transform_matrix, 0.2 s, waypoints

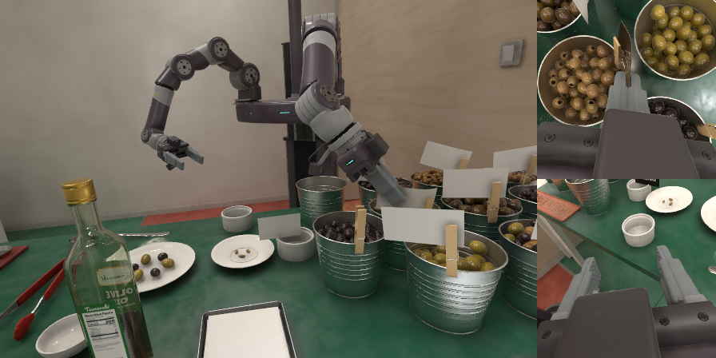R 467 -101 168, 2 94 -34, 100 -3 -1, 68. L 509 555 173, -20 61 -77, 98 10 -18, 4. Camera 1052 690 376, -75 -60 -29, -61 79 -7
right matrix: 0.022 1.000 0.022 0.467 0.340 -0.028 0.940 -0.101 0.940 -0.013 -0.341 0.168; gripper: 0.068
left matrix: 0.031 0.979 -0.200 0.509 0.787 0.100 0.609 0.555 0.616 -0.176 -0.767 0.173; gripper: 0.004

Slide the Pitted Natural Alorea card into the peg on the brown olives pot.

right matrix: 0.021 1.000 0.023 0.467 0.340 -0.029 0.940 -0.101 0.940 -0.012 -0.340 0.168
left matrix: 0.031 0.979 -0.201 0.508 0.788 0.100 0.607 0.555 0.614 -0.177 -0.769 0.170; gripper: 0.000
